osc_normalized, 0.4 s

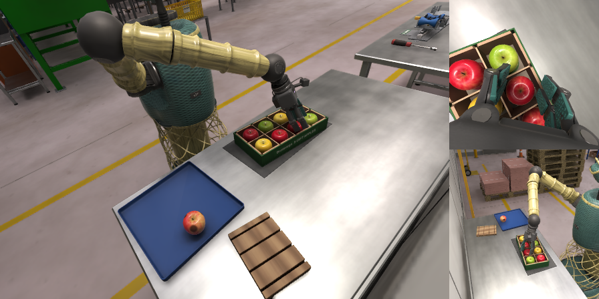R 709 176 79, 31 31 -90, 72 -69 0, 63. Camera 1171 -386 599, -67 33 -67, 55 82 -14

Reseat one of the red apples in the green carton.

[-0.026, -0.032, 0.329, 0.000, 0.000, 0.000, -0.83]
